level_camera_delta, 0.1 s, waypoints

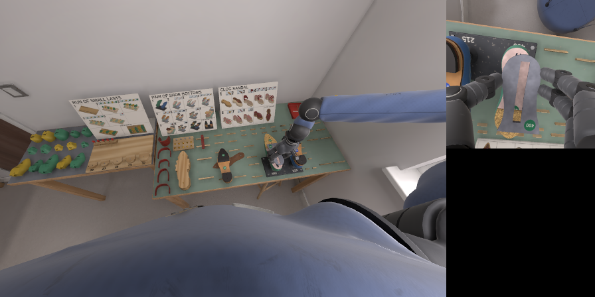R 315 776 371, -1 100 -1, -98 -2 -21, 55, tips 0 -39 176, 15 38 178, -15 39 178. Base. Camera 943, 0 87 49, 100 1 0

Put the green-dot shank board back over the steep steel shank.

R507507497498500500486t500510498i500492498m500493499 B500501499
